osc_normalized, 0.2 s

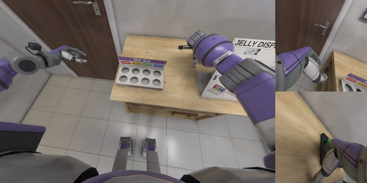R 641 -387 18, -24 -40 -88, 85 -52 0, 72, tips 15 -12 123, 14 106 124, 6 43 74, -10 40 66. L 496 308 142, 27 -74 -61, -91 -40 8, 22, tips 15 -21 124, 15 -73 125, 7 -43 74, -10 -41 66. Base. Head 3 65. Camera 143 4 504, 43 3 -90, 6 -100 0

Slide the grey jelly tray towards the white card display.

[0.002, 0.022, 0.000, 0.000, 0.000, 0.000, -0.49, 0.000, 0.000, 0.000, 0.000, 0.000, 0.000, 0.000, 0.000, 0.000, 0.000, 0.000, 0.000, 0.000, 0.000, 0.000, 0.000, 0.000, 0.000, 0.53, 0.000, 0.000, 0.000, 0.000, 0.000, 0.000, 0.000, 0.000, 0.000, 0.000, 0.000, 0.000, 0.000, 0.000, 0.000, 0.000, 0.000]
